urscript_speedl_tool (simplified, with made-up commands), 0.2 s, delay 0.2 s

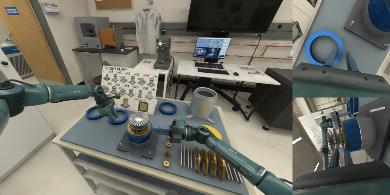R 44 415 344, -99 -1 14, -1 100 1, 15. L -186 486 483, 33 94 0, -2 1 -100, 32. Base. Head 11 34. Camera 547, 0 57 82, 100 0 0

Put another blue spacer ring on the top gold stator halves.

right: speedl(in_tool([-0.009, -0.014, -0.118, -0.20, 0.04, -0.16]), a=5)
right: rq_move(138)
left: speedl(in_tool([-0.014, 0.005, 0.038, 0.00, 0.00, 0.00]), a=5)
left: rq_move(180)
set_base([0.000, 0.000, 0.00])
set_head([0.00, 0.00])
